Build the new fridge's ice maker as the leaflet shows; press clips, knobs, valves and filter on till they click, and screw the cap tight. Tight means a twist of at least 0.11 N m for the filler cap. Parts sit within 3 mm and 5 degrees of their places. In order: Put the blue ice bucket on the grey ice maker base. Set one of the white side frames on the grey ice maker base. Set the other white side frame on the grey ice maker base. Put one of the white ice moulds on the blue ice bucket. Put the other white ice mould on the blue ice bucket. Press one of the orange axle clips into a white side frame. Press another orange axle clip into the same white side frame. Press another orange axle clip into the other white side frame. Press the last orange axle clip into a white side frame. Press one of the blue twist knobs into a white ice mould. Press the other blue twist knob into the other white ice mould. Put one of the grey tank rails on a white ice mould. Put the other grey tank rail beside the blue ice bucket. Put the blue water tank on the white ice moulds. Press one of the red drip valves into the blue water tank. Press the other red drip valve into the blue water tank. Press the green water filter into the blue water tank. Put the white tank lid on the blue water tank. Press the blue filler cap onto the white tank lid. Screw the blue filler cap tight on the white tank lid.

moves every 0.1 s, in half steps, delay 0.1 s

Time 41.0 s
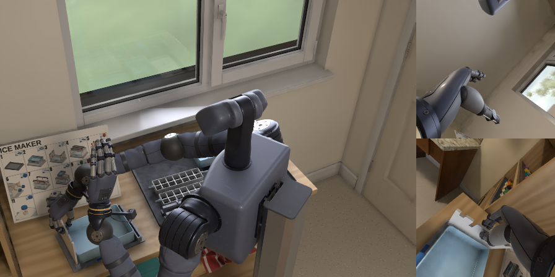C539 R386850547498600501417499444001t516539624i524555625m506555625r490543556l478542551e479785585 L432735519463453580451583526096t515512623i521394624m504394625r487393622l472396602e477833451

R499510502
R499510502
R500510500
hold
Rt501515494i499492497m500493497
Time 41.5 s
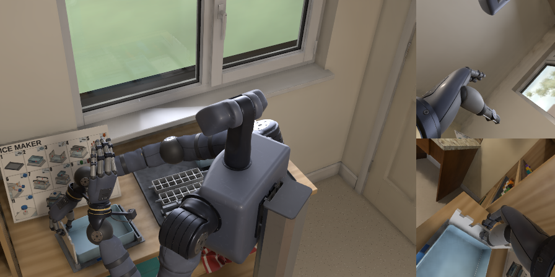C539 R385853547499600500417499444001t516539624i524555625m506555625r490543556l478542551e479786582 L432735519463453580451583526096t515512623i521394624m504394625r487393622l472396602e477833451

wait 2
Rt500509497i499495498m499496498
Rt500502500i499499500m499499500
Rt500499500i500501500m500501500
Rt500498500i500503500m500503500
R502502501t500497500i500504500m500504500
Rt500494500i500506500m500506500r500499501l500499501
Rt500490500i500509500m500509500r500500503l501498504
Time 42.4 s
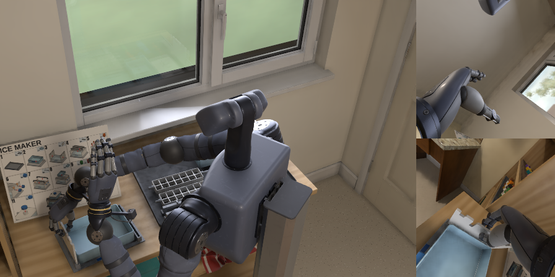C539 R385853547499600500417499444011t515534625i524560625m506560626r490543556l478542551e479786583 L432735519463453580451583526096t515512623i521394624m504394625r487393622l472396602e477833451

Rr500499504l500499503
Rl501498505
Rr500497504l500500503
Rr500498504l500500503
Ri499500500l500500502
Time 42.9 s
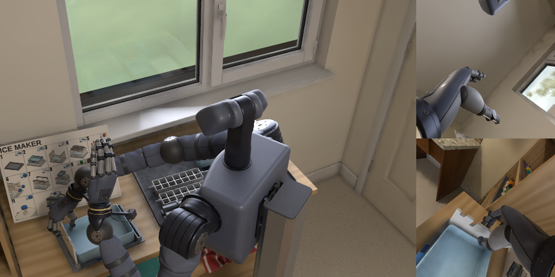C539 R385853547499600500417499444026t515526625i524567625m506567625r490540562l478540557e479786583 L432735519463453580451583526096t515512623i521394624m504394625r487393622l472396602e477833451

Rr500500502
Rr500500502
Rl501500501
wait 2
R500476500l500499501
R502450501500502500500e498474532
R513442513500514500500e507466559
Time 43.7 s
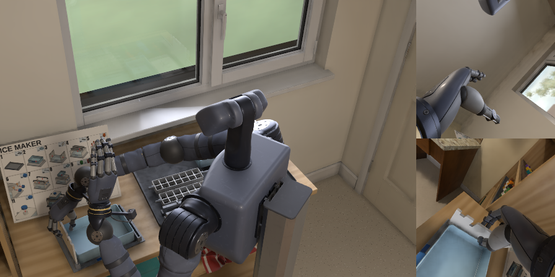C539 R385851547499600500417499444026t515526625i523567625m506567625r490540566l479539559e479786584 L432735519463453580451583526096t515512623i521394624m504394625r487393622l472396602e477833451

R529448525500526500500
R547460542498534499500
R561472553498536499500
R571480564498536499500
R576486567498536499500
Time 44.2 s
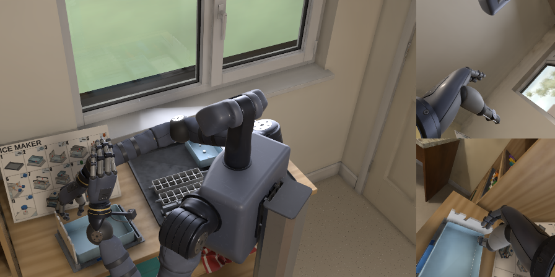C539 R395838556498600500406498465026t515526625i523567625m506567625r490540566l479539560e486778605 L432735519463453580451583526096t515512623i521394624m504394625r487393622l472396602e477833451

R572490562499536497500
R564494555499536497500e552498552
R562498556499536497500
R565500558501536498500
R568500560501538498500
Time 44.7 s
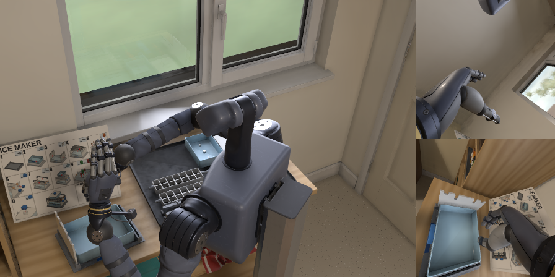C539 R413836573498600500400498499026t515526625i523567625m506567625r490540566l479539560e502778623 L432735519463453580451583526096t515512623i521394624m504394625r487393622l472396602e477833451

R571500564499538497500
R572502565499536497500e563500535
R572502565501536498500e562496533
R571502564501538498500e562494530
R571502564498538499500
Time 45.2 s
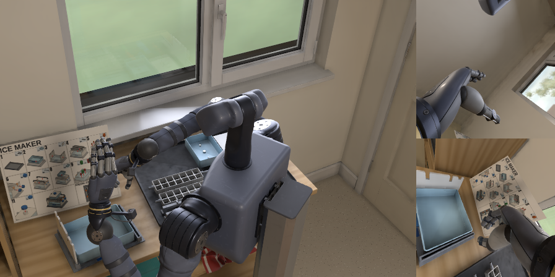C539 R433836591499600501406499533026t515526625i523567625m506567625r490540566l479539560e520779633 L432735520463453580451583526096t515512623i521394624m504394625r487393622l472396602e477833451

R571500564498536499500
R571500564501536498500
R571500564501536498500
R571502564501536498500
R571502564499538497500e561484513
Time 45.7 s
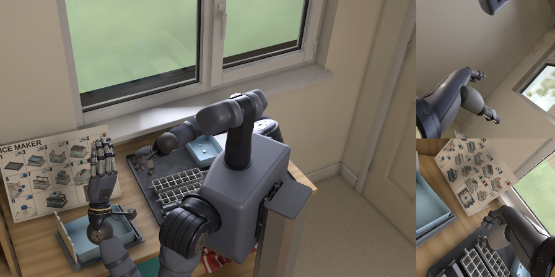C539 R452836608499600500423499564026t515526625i523567625m506567625r490540566l479539560e538778639 L432735520463453580451583526096t515512623i521394624m504394625r487393622l472396602e477833451

R571500564499538497500e564482512
R572500565500536500500e562482506
R573502563500536500500e562480504
R572500562501536498500
R571500564499538497500
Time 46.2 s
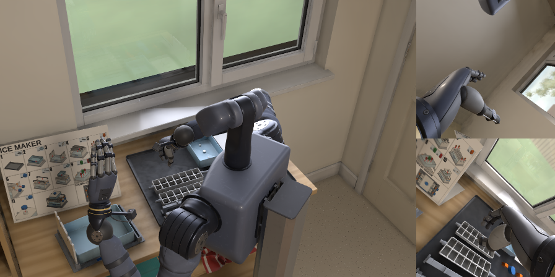C539 R472836626499600500450499587026t515526625i523567625m506567625r490540566l479539560e556774641 L432735520463453580451583526096t515512623i521394624m504394625r487393622l472396602e477833451

R571500564498538499500
R571500564500536500500
R571500564501536498500
R571500564501538498500
R571500564500538500500
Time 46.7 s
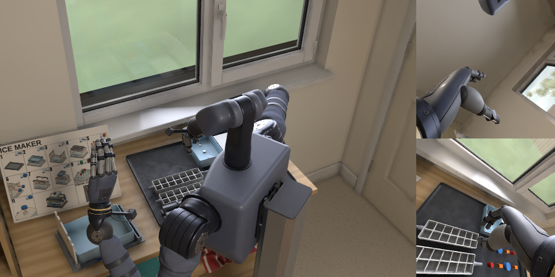C539 R491836644500600500483500599026t515526625i523567625m506567625r490540566l479539560e572768640 L432735520463453580451583526096t515512623i521394624m504394625r487393622l472396602e477833451

R571502564500536500500
R572502565500536500500
R571502564501536498500
R571504564501538498500
R571504564500538500500
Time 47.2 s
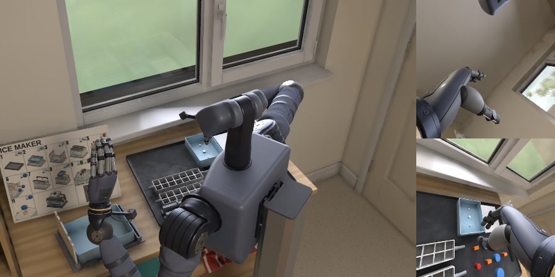C539 R511836662500600500518500598026t515526625i523567625m506567625r490540566l479539560e583762638 L432735520463453580451583526096t515512623i521394624m504394625r487393622l472396602e477833451

R571504564500536500500
R571504564500536500500
R571506564500538500500
R571506564500538500500
R571506564501536498500
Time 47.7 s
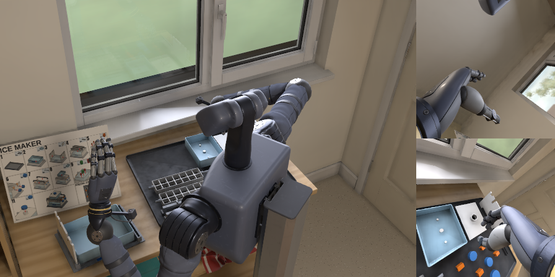C539 R530838680500600499551501586026t515526625i523567625m506567625r490540566l479539560e589758635 L432735519463453580451583526096t515512623i521394624m504394625r487393622l472396602e477833451

R572506562501536498500
R572506562500536500500
R571506564500536500500
R569506563501536498500
R566506561501536498500
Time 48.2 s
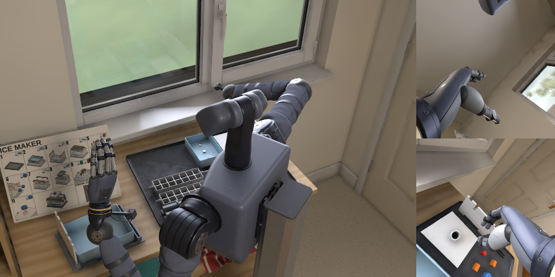C539 R550840697500600499578501563026t515526625i523567625m506567625r490540566l479539560e588758636 L432735519463453580451583526096t515512623i521394624m504394625r487393622l472396602e477833451

R554506549500530500500
R541504536500520500500e479506510
R523500519501510498500
R506496506503504499500
hold
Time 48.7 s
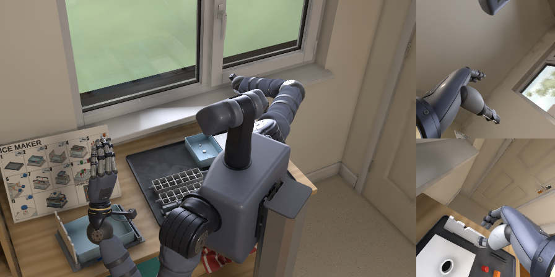C539 R563841709500600499590501543026t515526625i523567625m506567625r490540566l479539560e583761638 L432735520463453580451583526096t515512623i521394624m504394625r487393622l472396602e477833451

hold
R500500500
hold
R500504500
R499518502
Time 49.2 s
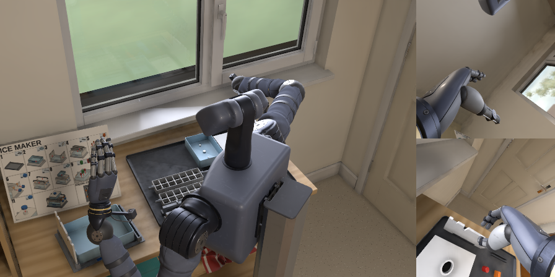C539 R563841709500600500591500543026t515526625i523567625m506567625r490540566l479539560e583761638 L432735520463453580451583526096t515512623i521394624m504394625r487393622l472396602e477833451

R496532502
R496536502
R499536502
R500534500
R501528498
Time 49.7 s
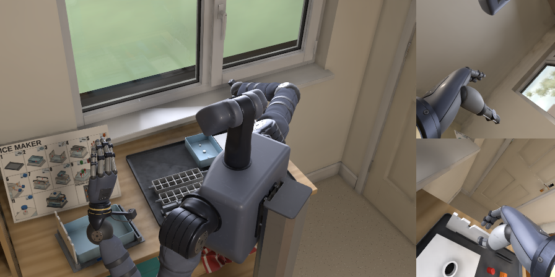C539 R563850710500600500591500542026t515526625i523567625m506567625r490540566l479539560e580765638 L432735520463453580451583526096t515512623i521394624m504394625r487393622l472396602e477833451

R501516498
hold
hold
Rt500505500i500496500m500495500
Rt500506500i500495500
Ri500495500m500494500
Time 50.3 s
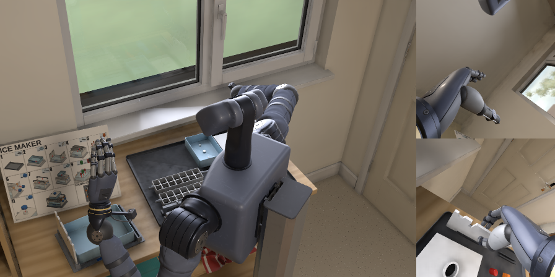C539 R563853710500600500590500543024t515527625i523566625m506566626r490540566l479539560e578767639 L432735520463453580451583526096t515512623i521394624m504394625r487393622l472396602e477833451

Rt500505500i500495500m500494500
Rt500505500i500495500m500494500
Rt499505500i500495500m500494500
Rt499505500i500495500m500494500
Rt500505500i500495500m500494500
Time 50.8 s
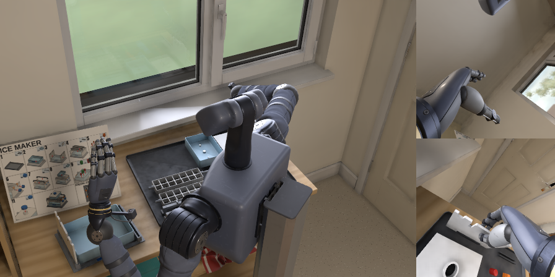C539 R563853710500600500590500543007t515536625i523558625m506556626r490540566l479539560e578766639 L432735520463453580451583526096t515512623i521394624m504394625r487393622l472396602e477833451

Rt500500499i500494500m500499499
Rt500505498i500499499m500497498
Rt501512496i499497498m499494497r500501499l500501498
Rt502518494i499496497m499492496r500500497l501500497
Rt502519494i499493498m499491496l501500497
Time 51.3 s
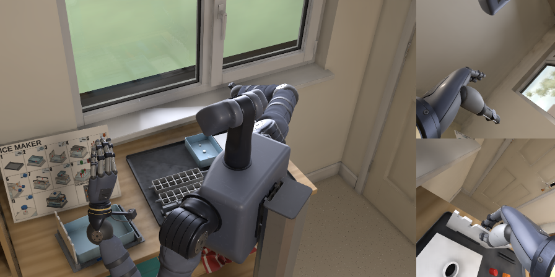C539 R563853710500600500590500543003t515537625i524554625m507554626r490540565l479539559e578766639 L432735520463453580451583526096t515512623i521394624m504394625r487393622l472396602e477833451

R498496499t502517494i499493498r500500497l501500497
R498476499i498493497r500500497
R500452500500498500500r500500497l500500498
R498438496500488500500r500500497l500500498
R489436488502478501500
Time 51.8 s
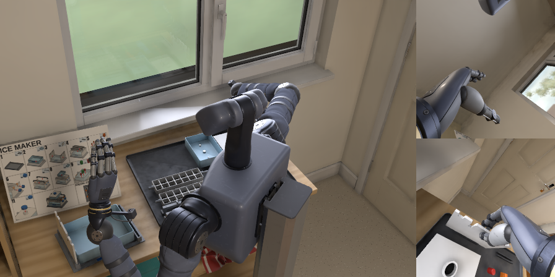C539 R563848710500600500590500543001t515538625i524554625m506554626r491540561l479539555e580764638 L432735520463453580451583526096t515512623i521394624m504394625r487393622l472396602e477833451

R477452476500470500500r500501498l500501498
R466472464500466500500
R455484455500464500500
R450488449500462500500t501516494r499501498l500501499
R446490447500462500500
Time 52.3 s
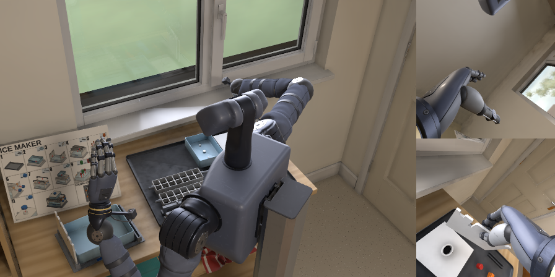C539 R555837702500600500575500567001t515538625i523555625m506554626r491541558l479540552e591756634 L432735520463453580451583526096t515512623i521394624m504394625r487393622l472396602e477833451

R447488445499464502500
R449488446499464502500r500502499l500501499
R449490446500462500500
R446490447500462500500
R446490447497464501500
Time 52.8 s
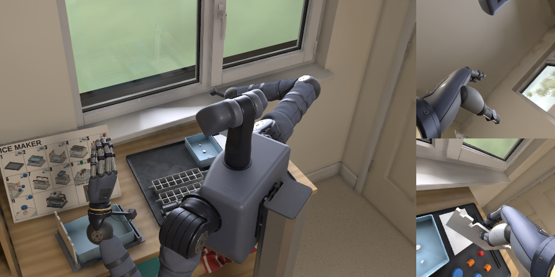C539 R541834688500600501546499589001t515538624i523555625m506554626r490543556l478542551e595752632 L432735520463453580451583526096t515512623i521394624m504394625r487393622l472396602e477833451

R447488445497464501500
R447488445500462500500
R446490447500462500500
R448492448500464500500
R446492447499464502500
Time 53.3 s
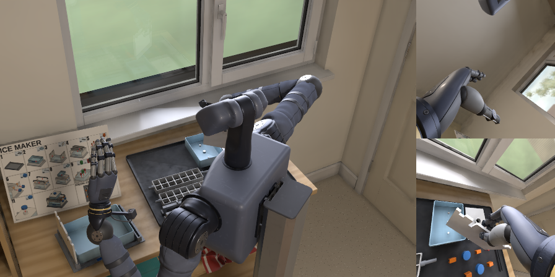C539 R525831671500600500509500600001t515538624i523555625m506554626r490543556l478542551e596752632 L432735520463453580451583526096t515512623i521394624m504394625r487393622l472396602e477833451

R447494445499462502500
R447494445500462500500
R447496445500464500500
R446496447500464500500
R446498447500462500500
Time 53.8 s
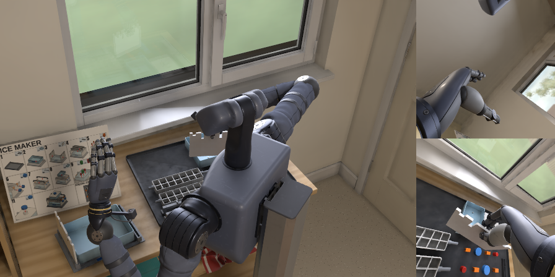C539 R512830658500600500478500597001t515538624i523555625m506554626r490543556l478542551e594753633 L432735520463453580451583526096t515512623i521394624m504394625r487393622l472396602e477833451

R447498445499462502500
R447498445499464502500
R447498445500464500500
R446498447500462500500
R446498447500462500500e467516515
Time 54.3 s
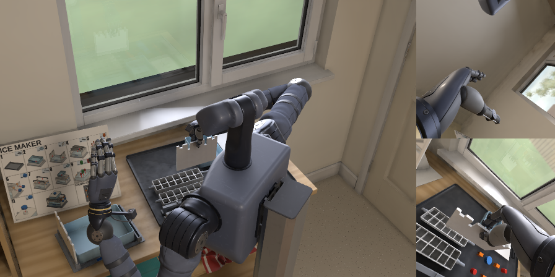C539 R496830641500600500442500582001t515538624i523555625m506554626r490543556l478542551e586760636 L432735520463453580451583526096t515512623i521394624m504394625r487393622l472396602e477833451

R447498445500464500500
R446498447499464502500
R447500445497462501500
R447498445500462500500
R447498445500464500500
